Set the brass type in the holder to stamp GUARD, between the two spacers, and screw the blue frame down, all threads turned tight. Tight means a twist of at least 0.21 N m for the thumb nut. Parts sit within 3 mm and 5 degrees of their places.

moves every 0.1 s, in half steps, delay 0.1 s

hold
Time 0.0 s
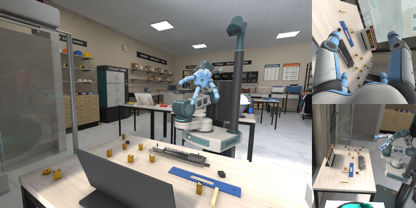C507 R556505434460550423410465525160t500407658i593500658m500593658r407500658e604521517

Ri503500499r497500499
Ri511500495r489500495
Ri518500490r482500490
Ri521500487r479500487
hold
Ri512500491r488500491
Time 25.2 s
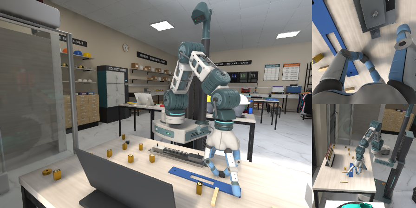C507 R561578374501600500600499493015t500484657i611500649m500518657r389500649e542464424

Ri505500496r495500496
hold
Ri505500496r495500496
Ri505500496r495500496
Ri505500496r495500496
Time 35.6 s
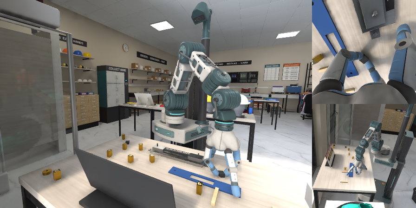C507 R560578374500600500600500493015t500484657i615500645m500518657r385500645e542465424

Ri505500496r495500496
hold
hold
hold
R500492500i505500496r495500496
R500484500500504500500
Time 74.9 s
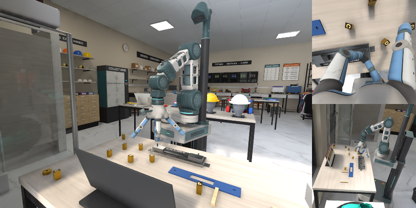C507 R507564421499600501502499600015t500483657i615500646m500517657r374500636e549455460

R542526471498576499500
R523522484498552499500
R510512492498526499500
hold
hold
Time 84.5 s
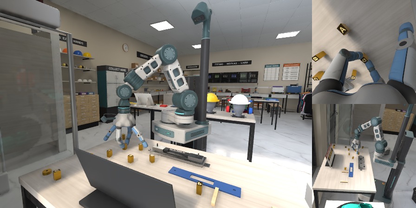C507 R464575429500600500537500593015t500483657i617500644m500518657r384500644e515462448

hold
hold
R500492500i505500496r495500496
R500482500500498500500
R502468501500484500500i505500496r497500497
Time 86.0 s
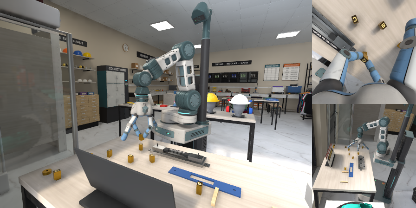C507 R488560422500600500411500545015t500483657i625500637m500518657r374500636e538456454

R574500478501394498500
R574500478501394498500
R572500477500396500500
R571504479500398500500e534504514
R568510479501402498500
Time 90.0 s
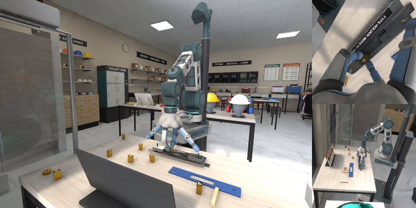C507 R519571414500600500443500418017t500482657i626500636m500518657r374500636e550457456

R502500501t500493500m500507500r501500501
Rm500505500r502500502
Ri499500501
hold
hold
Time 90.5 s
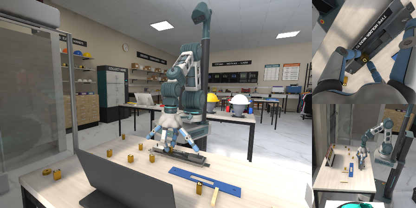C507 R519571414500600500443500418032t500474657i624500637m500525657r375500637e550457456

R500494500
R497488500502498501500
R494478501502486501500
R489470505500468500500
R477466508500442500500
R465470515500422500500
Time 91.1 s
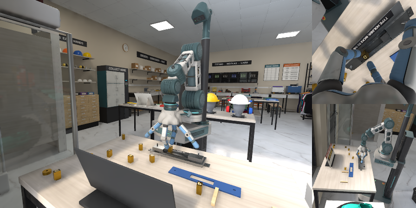C507 R518567414500600500453500412032t500474657i624500638m500525657r376500637e552456459

R456480518500410500500
R452488520500406500500
R449496520502404501500
R449498520502404501500
R449500520502406501500
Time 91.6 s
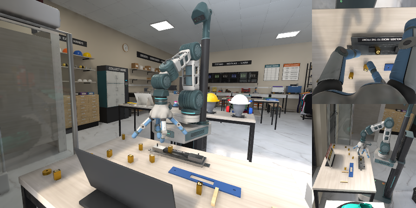C507 R507562419500600500529500404032t500474657i624500638m500525657r376500637e549455459

R449500520500406503500
R449502520500404503500
R451506522502404501500
R452512520502406501500e472506485
R453518518500412500500e467508484
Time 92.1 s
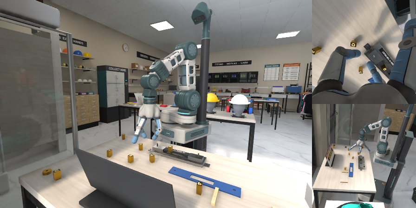C507 R492563424500600500595500468032t500474657i624500638m500525657r376500637e541456456

R464520516500432500500e468508487
R470522511500454503500e472506490
R481520506500476503500e483504493
R492514504
hold
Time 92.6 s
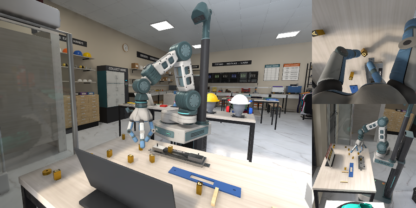C507 R485568427500600500599500513032t500474657i624500638m500525657r376500637e534457453

R499502502
R502500501500500500500
hold
hold
R497504500
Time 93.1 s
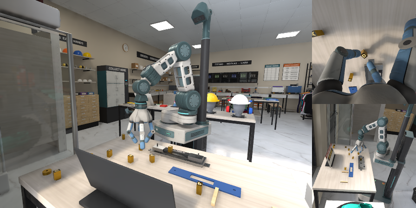C507 R484569428500600500599500514032t500474657i624500638m500525657r376500637e534457453

R497510500500502500500
R497520500500504500500
R499526502500504500500
R499522502500504500500
R499514502
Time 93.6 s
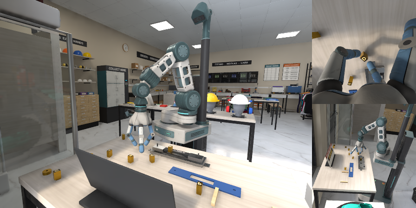C507 R484573428500600500599500511032t500474657i624500638m500525657r376500637e531458452

R500508500
hold
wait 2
Rt500505500m500495500
hold
Rt500505500
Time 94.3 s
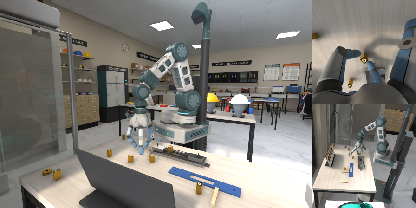C507 R484575428500600500599500511030t500475657i624500638m500524657r376500637e530459451

Rt500505500m500495500
Rt500505500m500495500
Rt500502499i499500501m500496499r501500501
Rt500504497i497500503m500492496r504500504
Rt500507496i494500505m500488494r507500506
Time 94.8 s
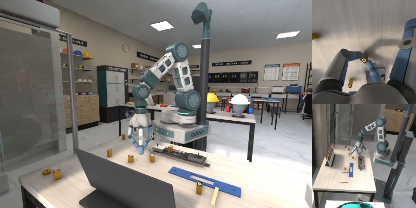C507 R484575428500600500599500511017t500482658i624500638m500519658r376500638e530459451

Ri493500506
Ri493500505r507500505
Ri493500505r507500505
Ri493500505r507500505
Ri493500505r507500505
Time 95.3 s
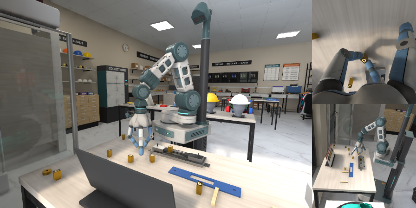C507 R484575428500600500599500511015t500483656i614500646m500517657r386500646e530459451

Ri493500505r507500505
Ri505500496r495500496
Ri505500496r495500496
Ri505500496
Ri505500496r495500496
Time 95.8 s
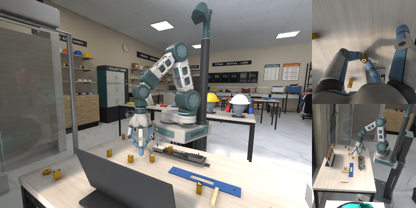C507 R484575428500600500599500511015t500483656i612500647m500517657r388500647e530459451

Ri505500496r495500496
Ri505500496r495500496
Ri505500496r495500496
hold
hold
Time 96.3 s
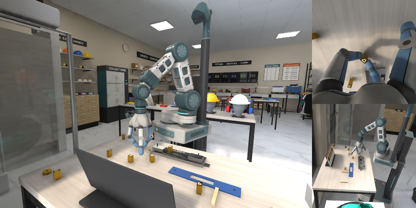C507 R484575428500600500599500511015t500483656i621500640m500517657r380500641e530459451

hold
R500490500i504500497r495500496
R502476501500504500500
R506454499500518500500i503500497r496500496
R515438493500536500500i503500498
R540440482500564500500
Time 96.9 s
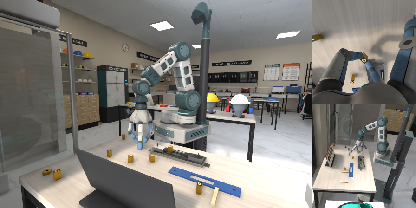C507 R485568428500600500600500502015t500483656i624500637m500517657r375500637e533457453

R566452468498590499500
R588474459500604497500
R594490456500608497500
R597500456500608497500
R597502456498608499500
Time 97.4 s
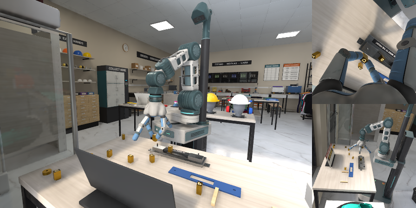C507 R504560419499600500568500426015t500483656i626500636m500517657r376500637e548456459

R597502456498608499500
R593506455498608499500
R581516461500608497500
R563526469500602497500
R541526480498580499500
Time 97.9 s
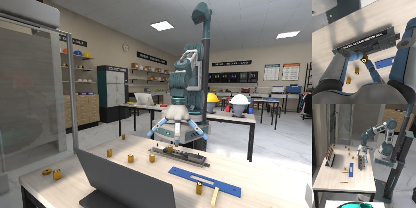C507 R527562408499600501477501403015t500483656i626500636m500517657r376500637e555456461

R522522489498554499500
R508512496498526499500
R501504498498508499500
hold
hold
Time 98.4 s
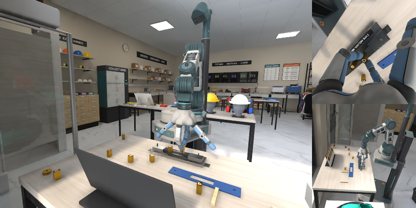C507 R532566406500600500446500416015t500483656i626500636m500517657r376500637e555457458

hold
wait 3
R499502502500502500500
R500506503
R500510503500502500500
R500514503
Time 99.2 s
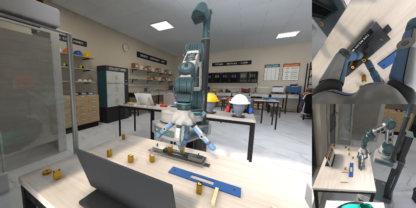C507 R532567406500600500445500416015t500483656i626500636m500517657r376500637e555457458

R500514500
R501514498
R503512500
R503510500
hold
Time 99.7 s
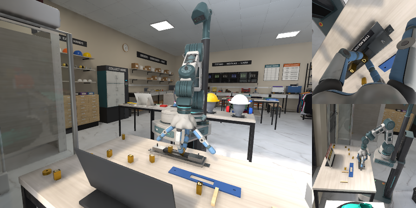C507 R532571406500600500445500416015t500483656i626500636m500517657r376500637e554457455

R500502497
hold
R498502496
R496500495
R496500495
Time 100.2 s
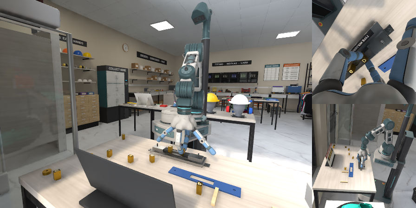C507 R532571405500600500445500416015t500483656i626500636m500517657r376500637e554457454

hold
R498500499
R500502500
R500502503
hold
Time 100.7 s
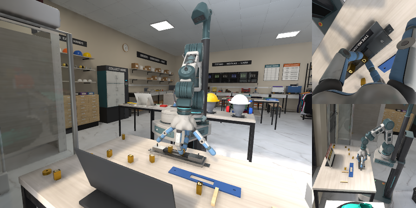C507 R532571405500600500445500416015t500483656i626500636m500517657r376500637e554457454

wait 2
Rt500503499i501500499m500495498r499500499
Rt500501500i500500501m500501500r499500500
Rt500498500m500502500r499500500
Rt500496500m500504500r501500500
Rt500493500m500506500r501500501
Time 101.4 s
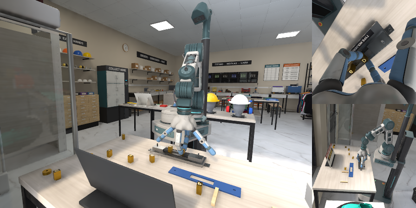C507 R532571405500600500445500416019t500481657i626500636m500519657r375500637e554457454

Ri499500501
Rm500504500
Ri498500501
Ri499500501
hold
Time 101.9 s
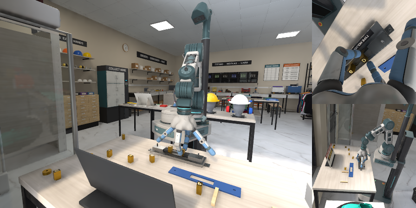C507 R532571405500600500445500416031t500475657i625500637m500525657r375500638e554457454

hold
R498488499
R494476498
R475462494
R450456487500498500500
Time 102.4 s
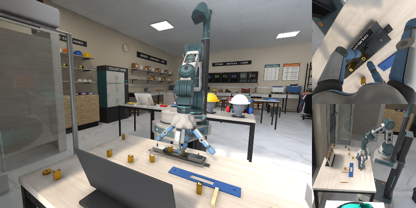C507 R531568405500600500445500416031t500475657i625500637m500525657r376500638e554457456

R418466474500486500500
R395484468500470500500
R383496464500448500500
R380500465500428500500
R380500465502416501500e426516445
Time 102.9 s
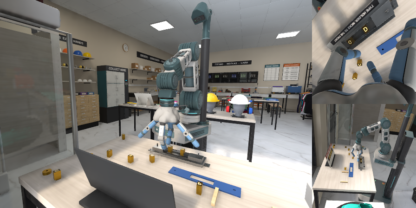C507 R510562399500600500464500407031t500475657i625500637m500525657r376500638e544458449

R380500465502412501500e425522447
R383500464499412502500
R382500466499412502500
R380500465499412502500
R383500464499412502500
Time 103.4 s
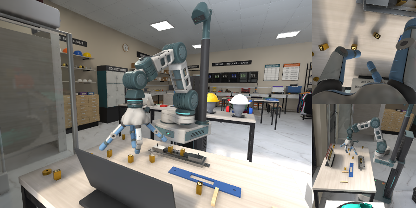C507 R476562388500600501548500412031t500475657i625500637m500525657r376500638e517464433

R383500464499412502500
R382500466499412502500
R380500465499412502500e408546467
R383500464499412502500
R383502464499412502500
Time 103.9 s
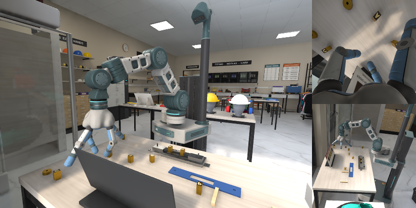C507 R445562379500600501596500473031t500475657i625500637m500525657r376500638e493475424

R385504466497412500500
R400516471497414500500
R421528476499418502500
R451530483499436502500
R474524489499456502500e470520498
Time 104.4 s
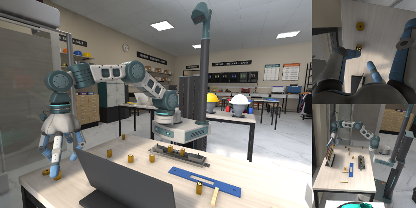C507 R421565372500600501591499542031t500475657i625500637m500525657r376500638e473488420

R489512495499478502500e485500504
R498504499e495496504
hold
hold
hold
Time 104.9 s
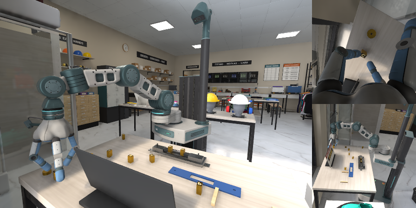C507 R417569370500600500580500559031t500475657i625500637m500525657r376500638e469491420

R498506499
R497512498498498499500
R495520497
R494524498
R497522498500498500500
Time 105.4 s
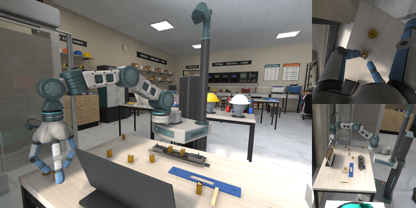C507 R417571370500600500580500560031t500475657i625500637m500525657r376500638e467492420

R500516500
R500508500
hold
hold
hold
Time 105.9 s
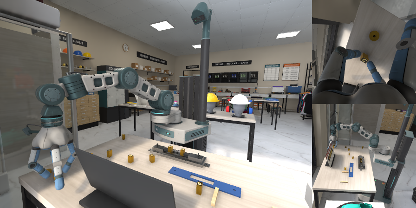C507 R417575370500600500579500561031t500475657i625500637m500525657r376500638e467494419

Rt500505500m500496500
Rt500509500
Rt500504500m500496500
Rt500504500m500496500
Rm500496500
Rm500496500
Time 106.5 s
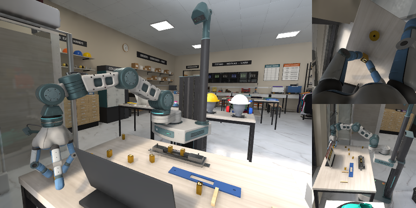C507 R417575370500600500579500561019t500482657i625500637m500520657r376500638e467494419

Rt500501499i499500501m500497498r501500501
Rt500504497i497500503m500493496r504500504
Rt500507496i493500506m500489494r507500506
Ri493500506m500490495
Ri493500506r507500505
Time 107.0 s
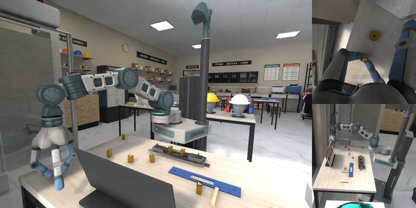C507 R417575370500600500579500561016t500483656i620500641m500518656r380500642e467494419

Ri493500505r507500505
Ri493500505r507500505
Ri493500505r507500505
Ri493500505r507500505
Ri493500505r507500504
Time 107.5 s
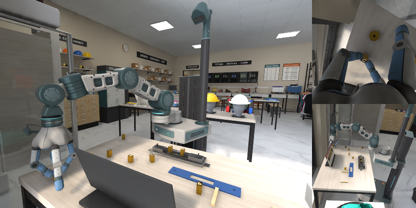C507 R417575370500600500579500561016t500483656i610500649m500518656r390500649e467494419

Rt500505498i502500499r497500498
Ri502500499
hold
Ri502500499r495500497
Rr496500497
hold
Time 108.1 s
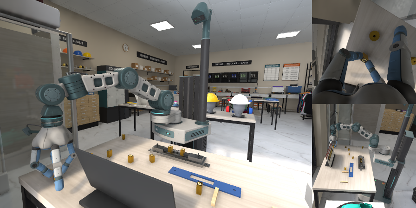C507 R417575370500600500579500561016t500483656i609500650m500518656r388500648e467494419

Ri502500499r498500498
hold
hold
hold
R500488500i502500499r495500496
R500472503500502500500
